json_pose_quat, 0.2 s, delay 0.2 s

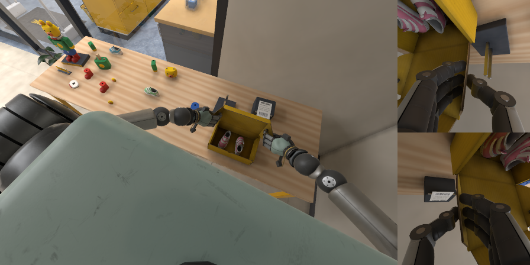R 531 -125 172, 59 51 -63, -60 80 7, 0, tips 0 -12 145, 23 3 145, 0 5 145, -23 6 147. L 509 144 171, 66 -41 -63, 47 88 -8, 0, tips 0 10 145, 23 -5 146, 0 -6 146, -23 -7 147. Base. Camera 107 29 849, 38 20 -91, 47 -88 0
{"right": {"position": [0.531, -0.125, 0.172], "rotation": [0.397, -0.271, 0.861, 0.168], "gripper": 0.000, "thumb": [0.000, -0.012, 0.145], "index": [0.023, 0.003, 0.145], "middle": [0.000, 0.005, 0.145], "ring": [-0.023, 0.006, 0.147]}, "left": {"position": [0.509, 0.144, 0.171], "rotation": [0.405, 0.206, 0.880, -0.139], "gripper": 0.000, "thumb": [0.000, 0.010, 0.145], "index": [0.023, -0.005, 0.146], "middle": [0.000, -0.006, 0.146], "ring": [-0.023, -0.007, 0.147]}, "base": [0.000, 0.000, 0.000]}

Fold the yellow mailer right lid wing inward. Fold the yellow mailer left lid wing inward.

{"right": {"position": [0.525, -0.102, 0.173], "rotation": [0.421, -0.081, 0.895, 0.122], "thumb": [0.000, 0.000, 0.140], "index": [0.023, -0.001, 0.144], "middle": [0.000, 0.002, 0.143], "ring": [-0.023, -0.003, 0.144]}, "left": {"position": [0.506, 0.121, 0.172], "rotation": [0.425, 0.016, 0.901, -0.090], "thumb": [0.000, -0.003, 0.139], "index": [0.023, 0.002, 0.143], "middle": [0.000, -0.002, 0.144], "ring": [-0.023, 0.003, 0.143]}}
